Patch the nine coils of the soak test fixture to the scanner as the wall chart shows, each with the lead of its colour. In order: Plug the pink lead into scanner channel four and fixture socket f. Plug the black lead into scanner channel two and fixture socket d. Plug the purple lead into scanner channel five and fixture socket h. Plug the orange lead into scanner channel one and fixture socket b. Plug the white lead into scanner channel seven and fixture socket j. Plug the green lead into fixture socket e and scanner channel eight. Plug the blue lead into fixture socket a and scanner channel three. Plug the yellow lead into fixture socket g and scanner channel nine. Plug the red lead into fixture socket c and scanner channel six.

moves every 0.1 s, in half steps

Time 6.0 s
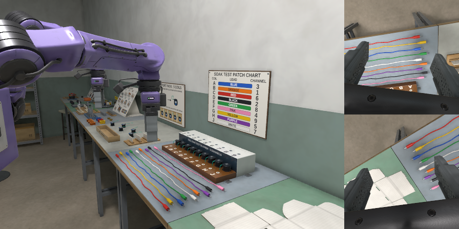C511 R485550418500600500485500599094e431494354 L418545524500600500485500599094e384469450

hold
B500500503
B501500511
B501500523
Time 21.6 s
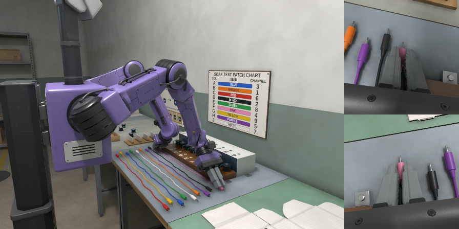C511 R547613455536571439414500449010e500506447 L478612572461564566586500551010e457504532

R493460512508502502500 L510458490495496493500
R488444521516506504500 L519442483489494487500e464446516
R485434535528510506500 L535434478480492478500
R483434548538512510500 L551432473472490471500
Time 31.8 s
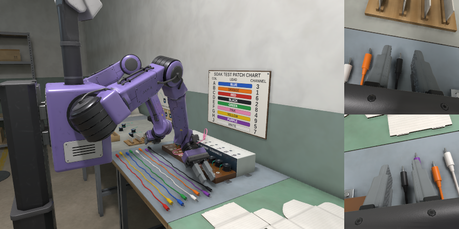C511 R536605454540557429413500451032e497504449 L469605574461558572588500548026e455497528

R502528501499498502500e524530493 L505528496
R502538501e525538496 L505538496
R502538501e518536501 L504538497
R500532500 L501530498
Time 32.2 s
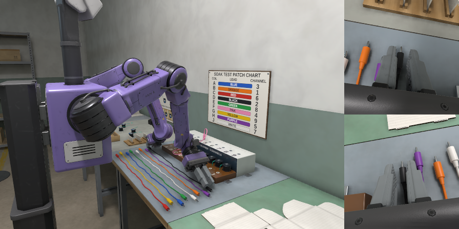C511 R536611454540557429413499451019e500508448 L470610573461557572588500548019e457501528

R498522499 L498522499
R500512500
L500506500
hold
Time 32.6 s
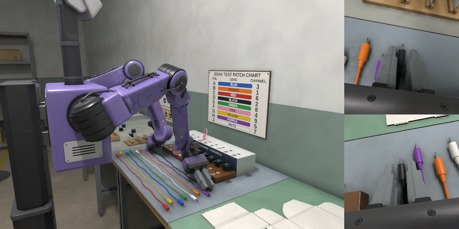C511 R536613454540557429413499450019e501511449 L469612573461557572588500548019e458504528

hold
R500500500500500500481 L500500500500500500481
hold
hold
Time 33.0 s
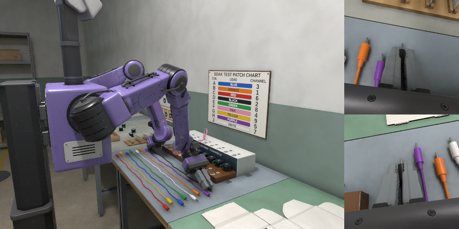C511 R536613454540557429413499450010e501511449 L469613573461557572588500548010e458504528

hold
R498498499 L500498500
R496490503 L501490498
R496478507503500499500 L503478495498498499500
R494458515509502500500 L509458491494496494500
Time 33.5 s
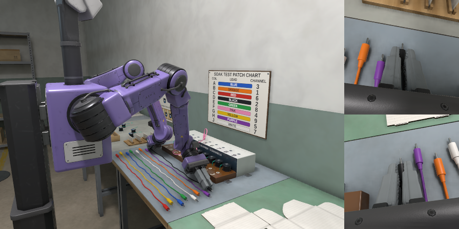C511 R536612454540558429413499450010e501510449 L470612573461557572588500548010e458503528

R490444526517506502500 L518442487489494487500
R487434545528510506500 L534434489479490480500
R484434562538514510500e503440454 L550432489472488471500
R482438579544514511500e506448451 L563436493468486467500
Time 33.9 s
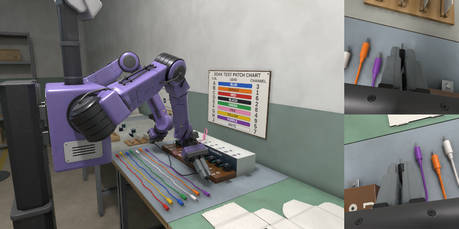C511 R534603460536567435411503454010e500501445 L474602571463567565585497552010e452493531

R482444591549516511500e508458452 L573440497467486464500
R482448595549516511500e507466458 L576444498466486463500
R482450595549516511500e506470460 L577446497466486463500
R480450594551516512500e507474463 L576446498464484462500
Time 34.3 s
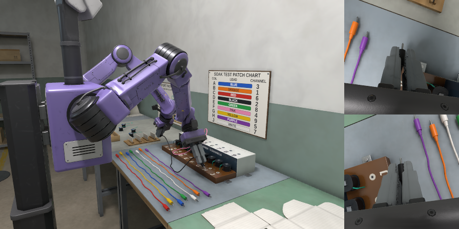C511 R531594474527583452407509463010e501495438 L485594571473583549580491559010e442487540

R480450594552516510500e506478464 L576446498464484462500
R479454596552516510500e507484467 L576446498464484462500
R479462596552516510500e509492471 L576448498466484463500
R478472598551516512500e513500477 L575448500466484463500
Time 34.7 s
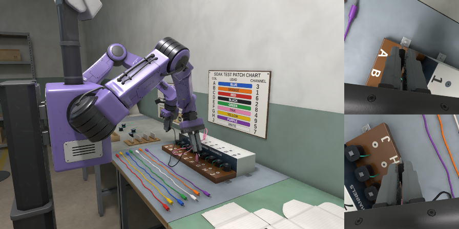C511 R528587489520595474404513474010e501492433 L497585570488595530572488568010e435485549

R479482596551516512500e514506483 L575450500466484463500
R478490598551514512500e516510488 L575450500466486463500
R478494598551514512500e516514491 L575452500464486462500
R478498598552514510500e515514494 L575452500465486460500
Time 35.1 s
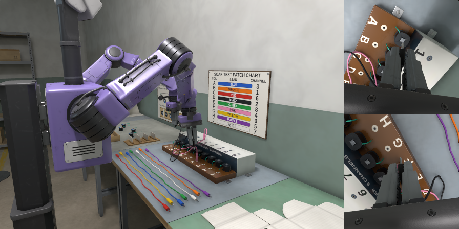C511 R525585504513599499402512486010e503493431 L508578570505599511564488576010e430488556

R478502598552516510500e515518497 L572456501465484460500
R478506598552516510500 L573466499467484461500
R477512597551516512500 L575478500466484463500
R477520592551516512500 L573498499466484463500
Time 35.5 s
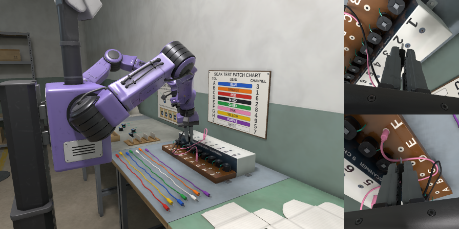C511 R522585519508597524400509497010e506496431 L520572570525597494555491583010e427492562

R481528585551516512500 L571516500464484462500
R483540568549516511500 L556534501466486463500
R487550548545514509500 L540548502469486465500
R491560525537510507500 L521558503476488473500
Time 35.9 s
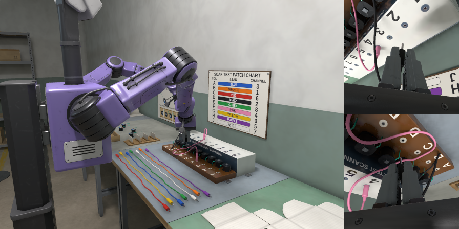C511 R519590531506588548400503507010e507500433 L530576570543588479547497588010e427501569

R494562511527508506500 L508562502482492479500
R496556500 L502556501
R498544499508502502500 L500544500
R499528497 L500526500
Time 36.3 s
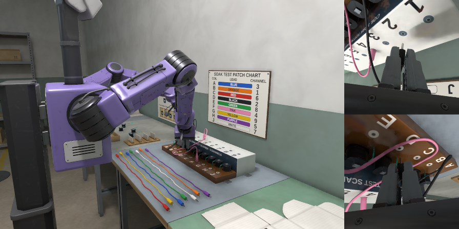C511 R519599532506582557401499511010e507502435 L531584570552582474544500590010e425508573

hold
hold
hold
L498500499
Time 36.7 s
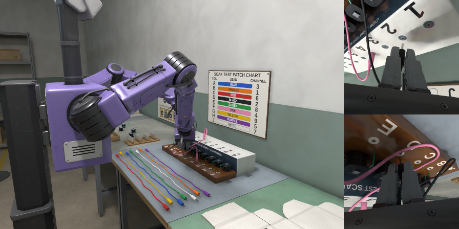C511 R519601532506581558401499511010e507503436 L531586570552581474544500590010e425509573

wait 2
R500502500498500499500 L498504499
R500506500 L498508499
R499510502 L498512499
R499512502 L498514499
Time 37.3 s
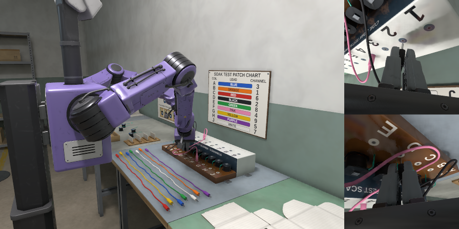C511 R518602532506582557401500511010e507503436 L530587570552581474544500590010e425509573

R500516500 L498516499
R498518499 L499518497
R498516499 L501516498
hold
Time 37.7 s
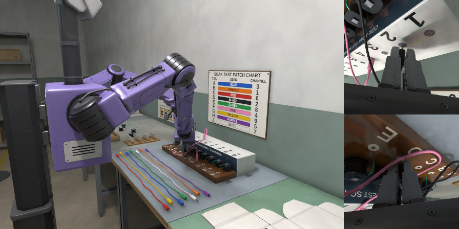C511 R518604532507581558401500511010e506504438 L530589570553581475544500590010e426510574

R500508500 L500510500499500502500
hold
hold
hold
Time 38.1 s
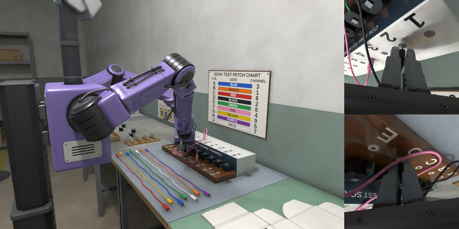C511 R518604532507581558401500511010e506504438 L530589570553581474544500590010e426510574

R500516500 L500518500
R500528500 L500530500
R500540500 L501540498
R500544500 L500546500
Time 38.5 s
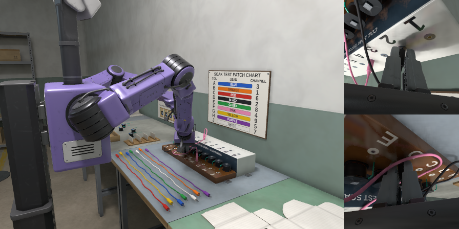C511 R518605532507580559401500511010e506505439 L530591570554580475543499590010e426511574

R500544500 L500546500
R500536500 L500540500
R500520500 L500522500
R500508500 L500510500
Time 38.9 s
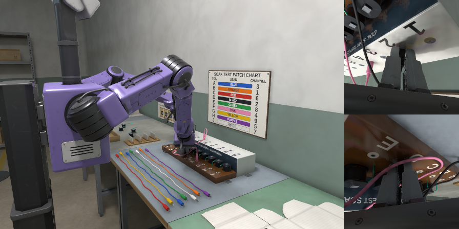C511 R518606532507580560401501511010e505505440 L530592570555580474543499590010e426513574

R500502500e508504489 L500504500
R500496500e508502489 L500500500
Re505500491 L500498500
hold
